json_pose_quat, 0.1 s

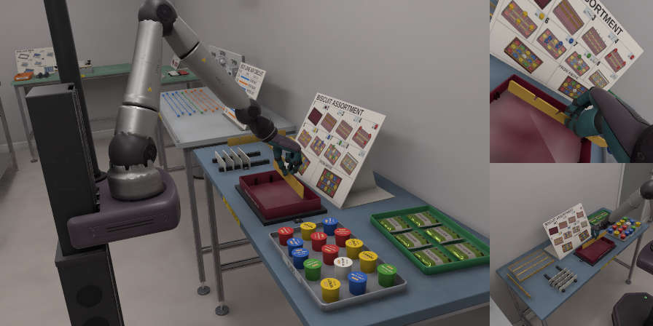R 512 118 949, 0 0 -100, 100 -7 0, 0, tips 15 40 124, 24 52 126, 5 53 125, -10 43 56, -22 42 51. Base. Camera 30 -1115 1460, 26 91 -34, 95 -30 -7
{"arm": {"position": [0.512, 0.118, 0.949], "rotation": [0.002, 0.732, 0.681, 0.000], "gripper": 0.000, "thumb": [0.015, 0.040, 0.124], "index": [0.024, 0.052, 0.126], "middle": [0.005, 0.053, 0.125], "ring": [-0.010, 0.043, 0.056], "little": [-0.022, 0.042, 0.051]}, "base": [0.000, 0.000, 0.000]}

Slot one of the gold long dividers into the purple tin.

{"arm": {"position": [0.509, 0.142, 0.943], "rotation": [0.002, 0.711, 0.703, -0.002], "thumb": [0.017, 0.057, 0.118], "index": [0.022, 0.043, 0.123], "middle": [0.005, 0.045, 0.121], "ring": [-0.010, 0.043, 0.055]}}
